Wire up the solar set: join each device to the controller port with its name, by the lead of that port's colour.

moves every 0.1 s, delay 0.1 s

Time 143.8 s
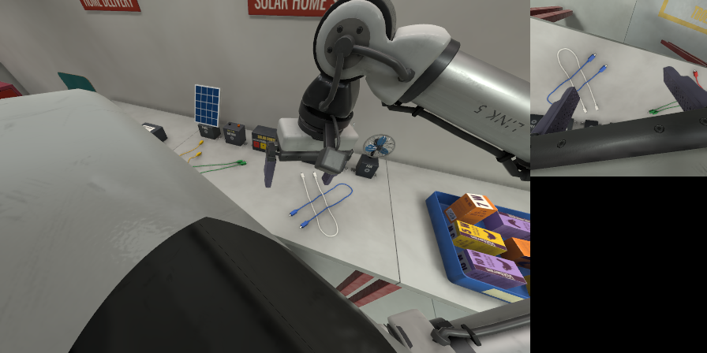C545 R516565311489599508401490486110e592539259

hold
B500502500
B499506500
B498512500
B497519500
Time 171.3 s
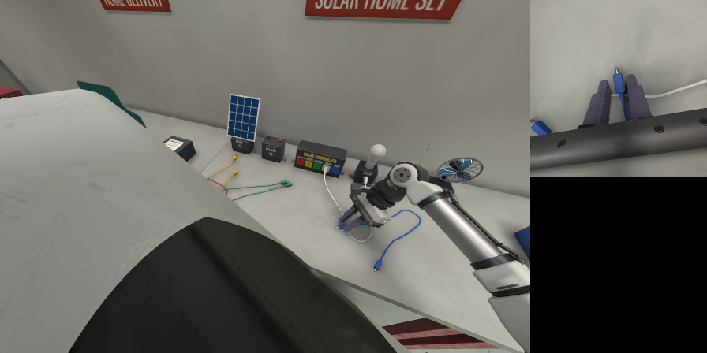C545 R564632324457590493483500599022e602586239

R500502500
hold
R500500500500500500478
R500500500
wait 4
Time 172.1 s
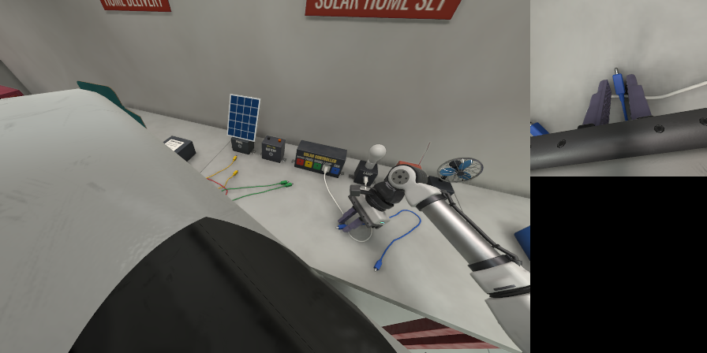C545 R564633324457590493483500599022e602587239

hold
hold
hold
hold
R500492501500501500500e501490499
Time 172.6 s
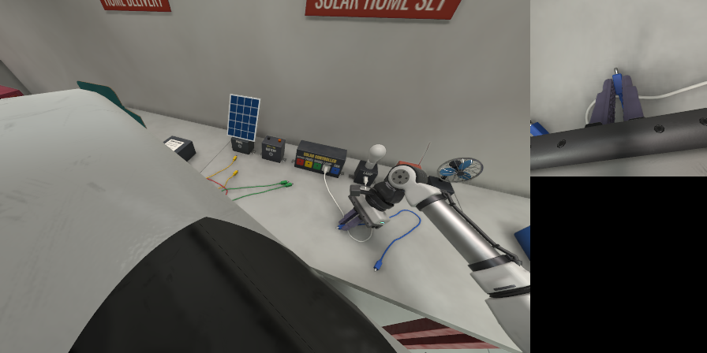C545 R564633324457590493483500599011e602587239

R500483503500504500500e501487501
R499474511500516499500e501485498
R497472520500529500500e500486497
R497476527500540500500e501484494
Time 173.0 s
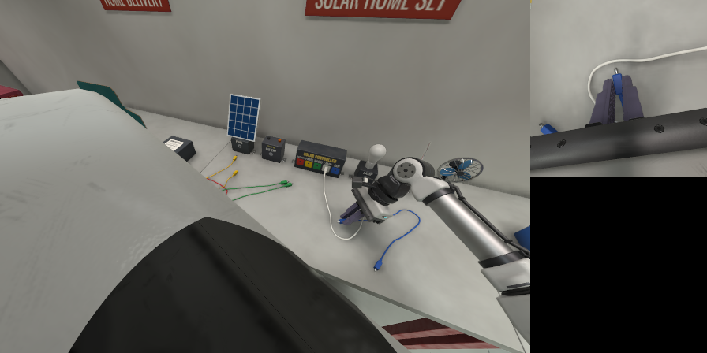C545 R563626327457590499498500600011e602583239

R498483531500545501500e500484495
R498490534500547501500e500484497
R500491536500548500500e500478501
R500496535500548500500e499474508
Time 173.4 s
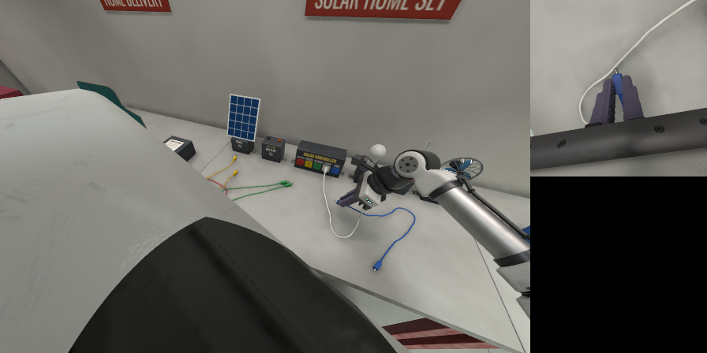C545 R563619340464590525557500582011e602576237

R501497534500549500500
R502499533500549500500
R503501533500548500500
R505502533501548500500e492470539
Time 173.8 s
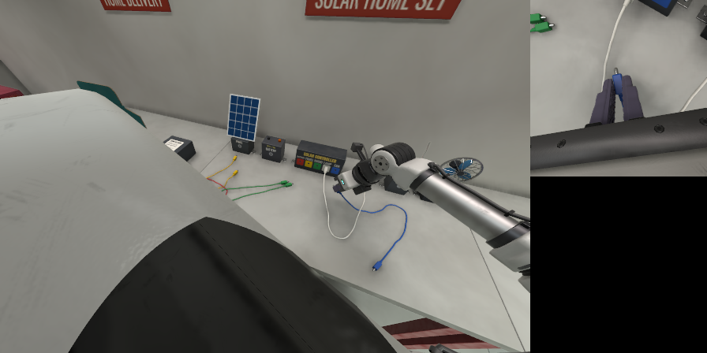C545 R563618354488590541596500527011e601564243

R505504534501547500500e489473547
R506508537500538500500
R507512538500526500500
R507513531500514500500
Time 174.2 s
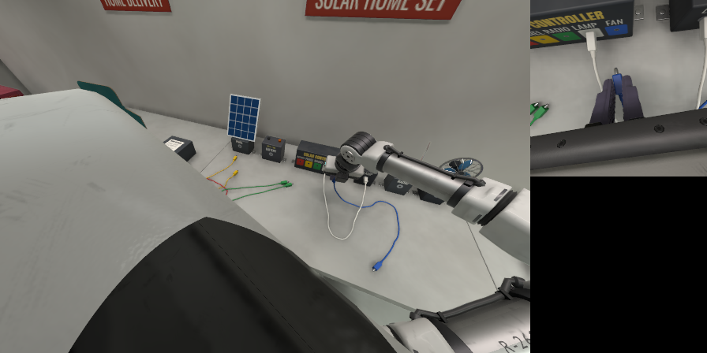C545 R565620369513590541595500470011e598555261

R506511520
R503506509
hold
R500500500
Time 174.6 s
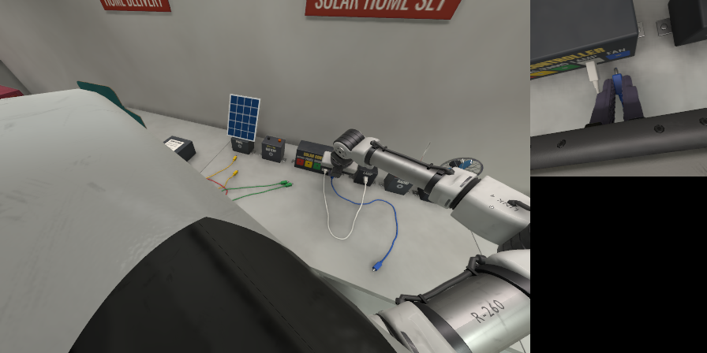C545 R567624376517590540593500462011e595558271

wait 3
R503500501
R506500503
R508500505
R507500506e499499502
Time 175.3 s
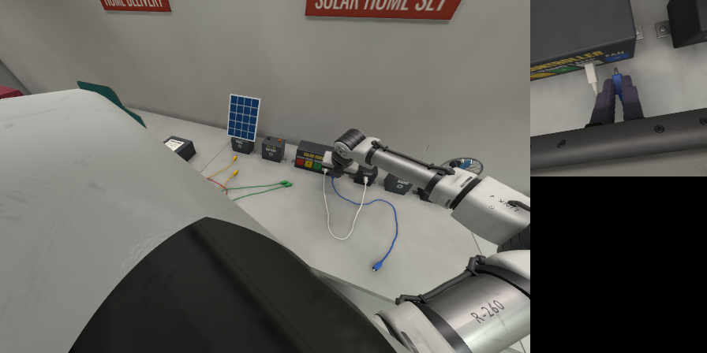C545 R568624376516590540593500462011e596558271

R505500507e498499505
R504500507e498499505
R503501508501500500500
R504501509502500499500
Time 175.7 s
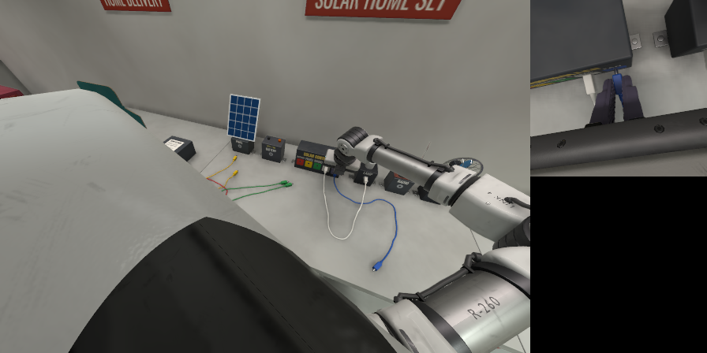C545 R571624379516590540593500462011e595558272

R505501510503500499500
R505501510
R504501508
hold
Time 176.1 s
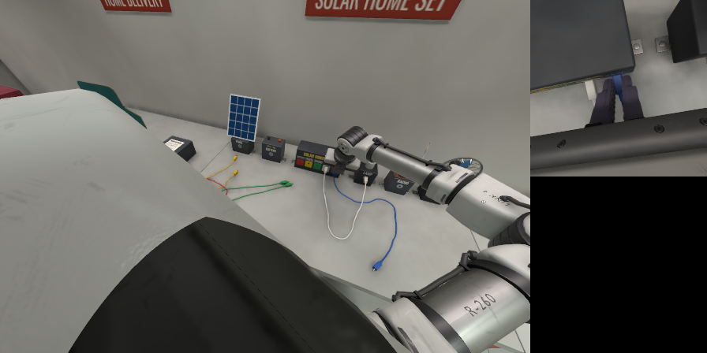C545 R571624381516590541593500463011e595559274

hold
hold
R503500504502500499500
R502500502501500499500
R501500500
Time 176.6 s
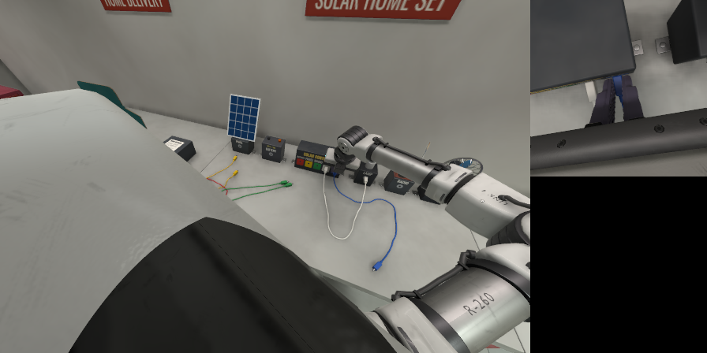C545 R571624381516590541593500463011e595559274

R500500499500500500500
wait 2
R500500499
hold
R500500499500500500515
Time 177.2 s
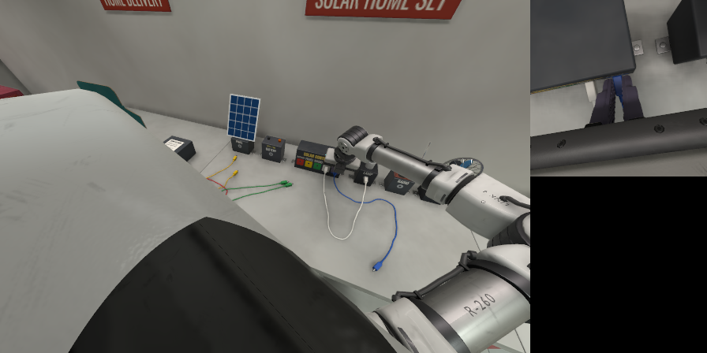C545 R571624381516590541593500463011e595559273

hold
hold
hold
hold
hold
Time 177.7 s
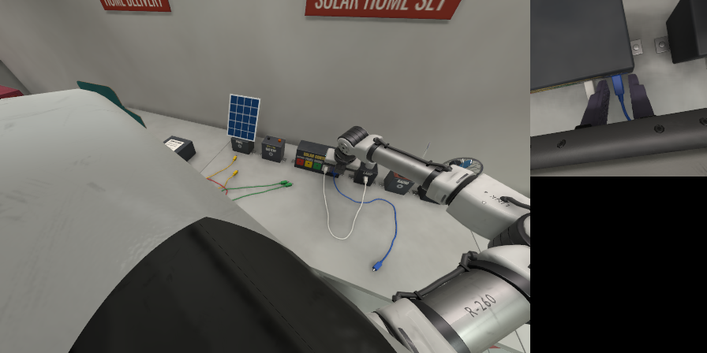C545 R571624381516590541593500463026e595559273

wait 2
R499493496
R498485491500499500500
R497476478500494500500e504485476
R498472466499487500500
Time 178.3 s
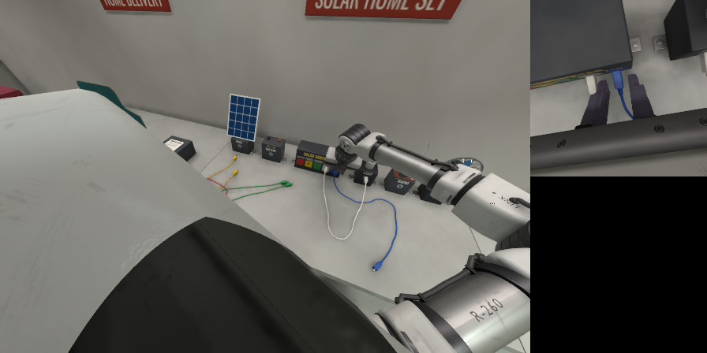C545 R570620378516590541593500464026e595558272

R500476456499474500500
R502485453500462500500
R503492454500455500500e511525443
R502495456500453500500e507529453
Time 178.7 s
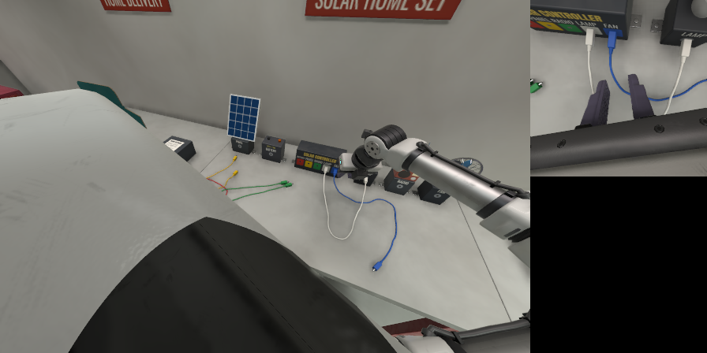C545 R571612361499590544600500504026e599557252

R502498457500452500500e504530464
R503500456500453501500e503533470
R505502455500453501500e501529478
R505503454500453500500e500525484
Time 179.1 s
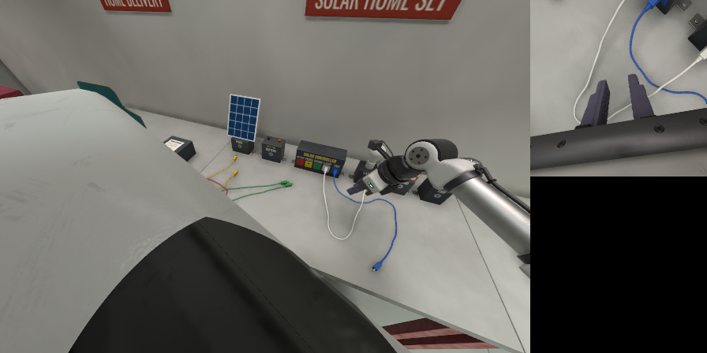C545 R572611343472590534577500564026e601570236

R506505454500452500500e500520491
R507505454499452500500e500515495
R508507454499453500500e500512496
R510507454500453500500e500505495
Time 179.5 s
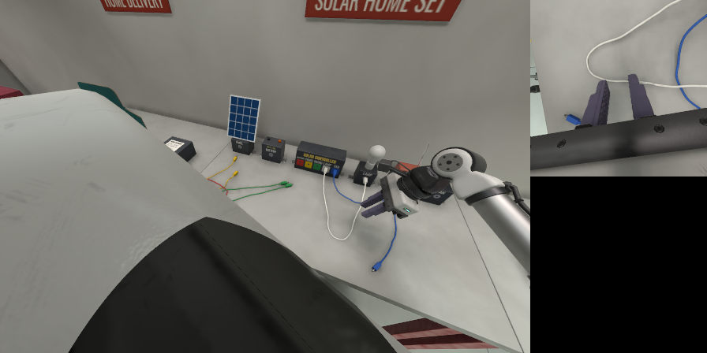C545 R574613324458590509521500598026e601578230

R511509452500453500500e498485490
R511512452499455500500e496465485
R511515454499464500500e494462482
R510519460500474500500e492470480
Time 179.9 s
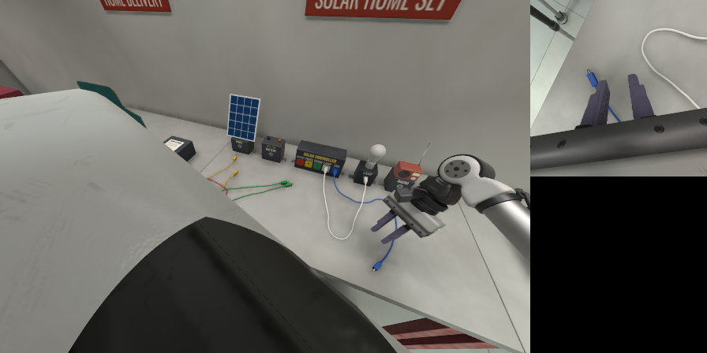C545 R579617305461590483459500591026e600573226

R507519473500485500500e494485484
R504517487500493500500
R501509497
hold
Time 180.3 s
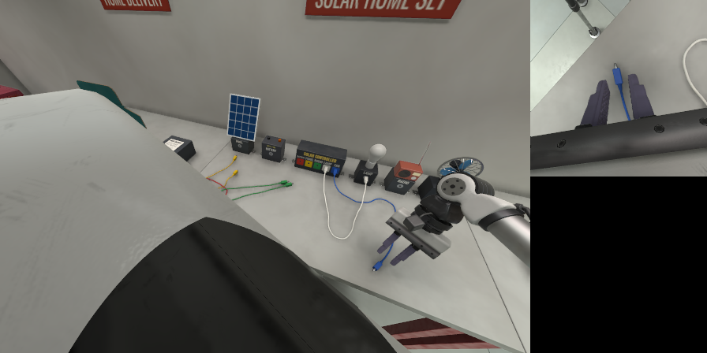C545 R581623295464590475442500582026e598565220

R500500500
hold
R500501500
R498506498
R496512496e500502497
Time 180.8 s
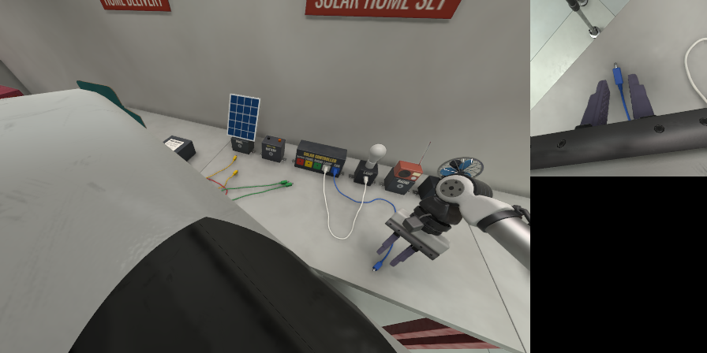C545 R581624295464590475443500582026e598566219

R496518495
R497520496
R497518497
R499512499
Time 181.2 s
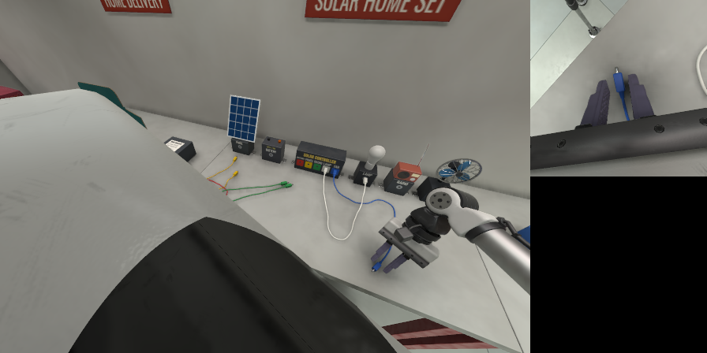C545 R580633293464590475443500582026e598570218

R500507500
hold
R500500500
R500499500500500499474
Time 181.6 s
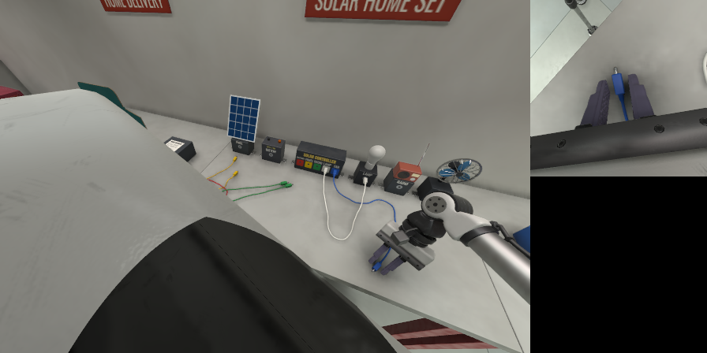C545 R580635293464590475443500582026e598572218

hold
R500500500
hold
hold
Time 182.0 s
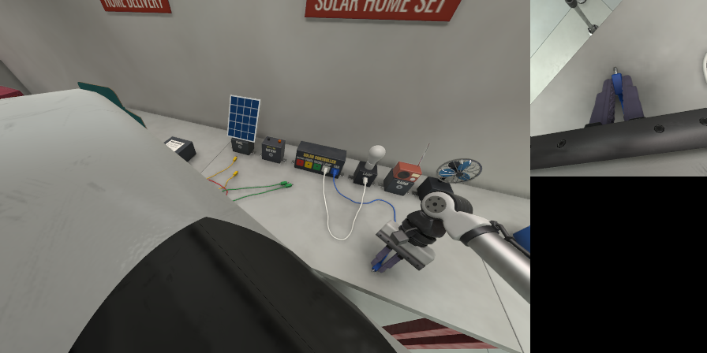C545 R580635293465590475443500582011e598572218

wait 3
R500492500
R502483502500502500500e499489500
R511473507500511500500e498483499
R521468514500521501500e498483500
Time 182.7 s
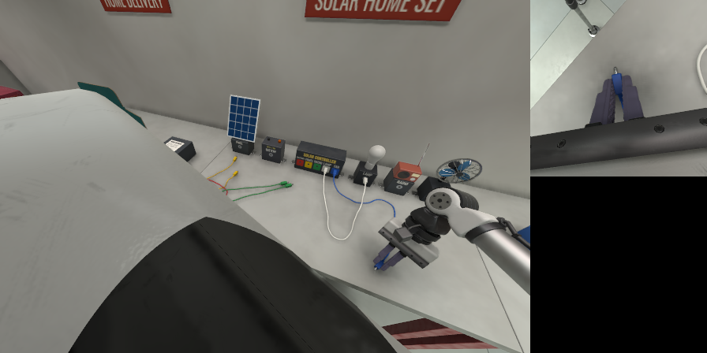C545 R580631294465590476444500583011e598570218

R530471520500532500500e498487499
R534479523500541500500e497490495
R535486524500546500500e497493494
R536489524500547500500e497495493
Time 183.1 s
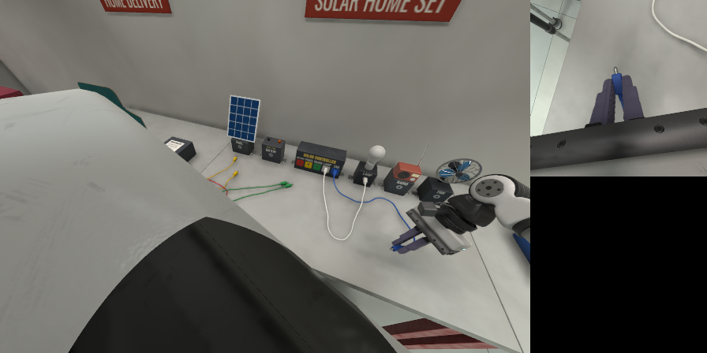C545 R592620302457590495490500599011e597564217

R537492525500547500500e497494494
R538494525500547500500e497491496
R538496525500547499500e496489495
R539497524500547499500e497487499
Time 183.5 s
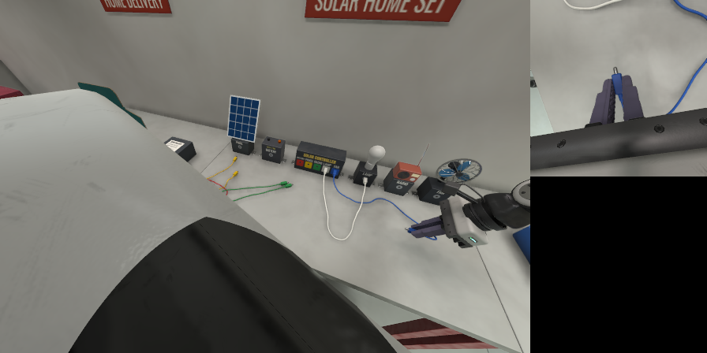C545 R608617312463590522554501584011e596562215

R540499524500547499500e497485502
R540500524500547500500e497481506
R539501524500547500500e498479512
R540503523500547499500
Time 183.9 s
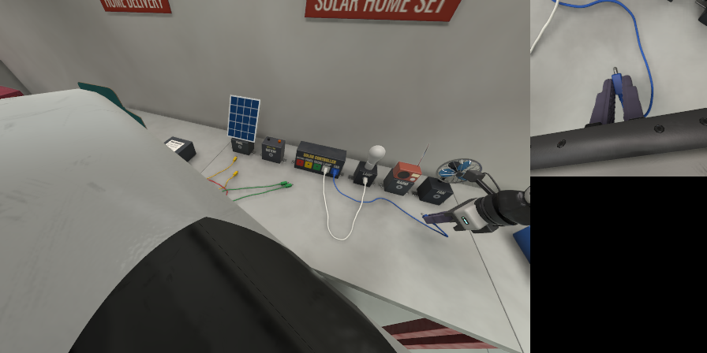C545 R624616322485590540594501533011e595556216

R542506525500546499500e503488525
R544509528500542499500e508501532
R541515530500531500500e511514536
R533520529500518499500
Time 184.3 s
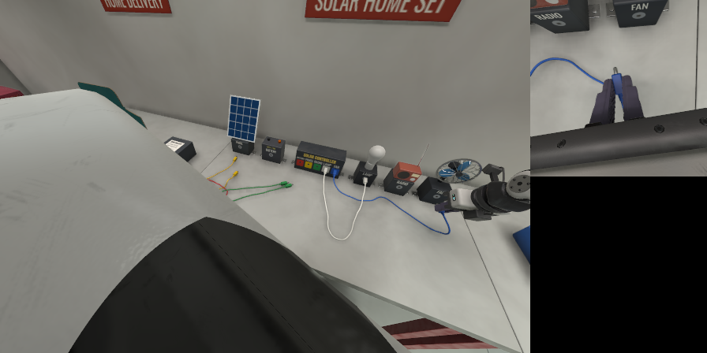C545 R641619333511591541596500472011e596551226

R521521522
R510516515500502499500
R503509507
R501503503
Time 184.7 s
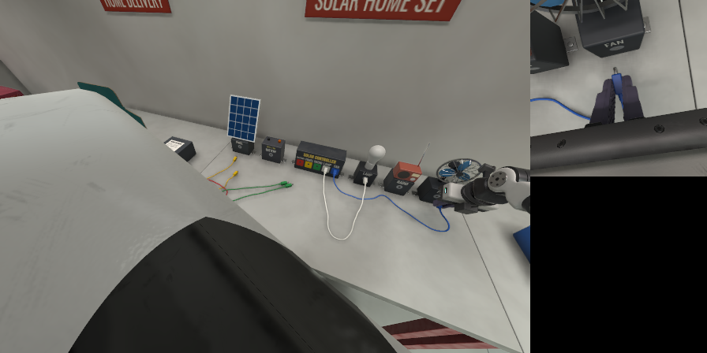C545 R649626341516590540593500462011e600557237

hold
hold
R503501502
R507501505
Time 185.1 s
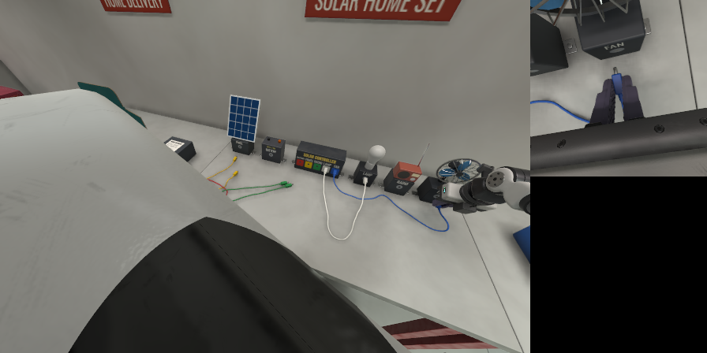C545 R649626341516590540593500462011e600558238

R508500508
R508500509
R506500509
R504500508
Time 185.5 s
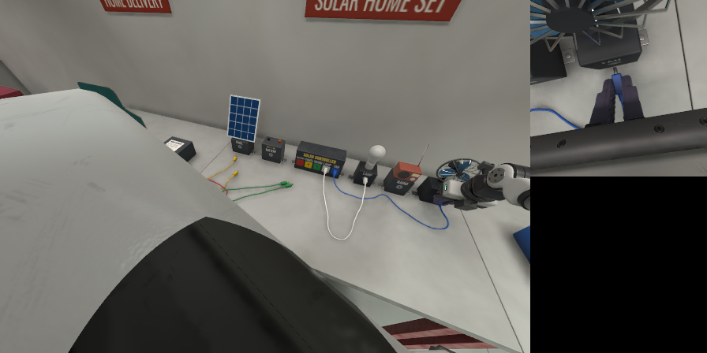C545 R653626344516590539593500462011e600560242

R503500508
R504500510502500499500e501501509
R505501511e500501507
R505502509503500499500e500502504
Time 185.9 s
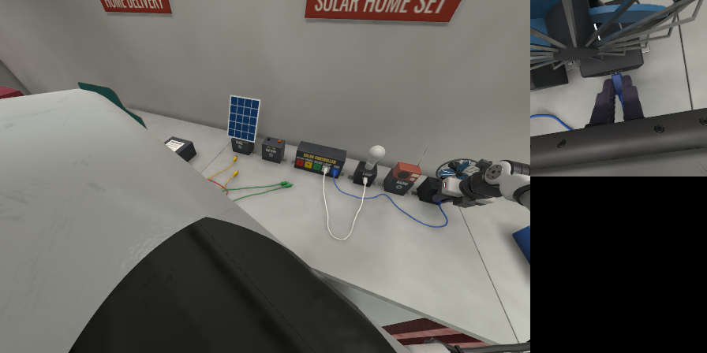C545 R654626347516590540593500463011e601561245

R504502508
hold
hold
hold
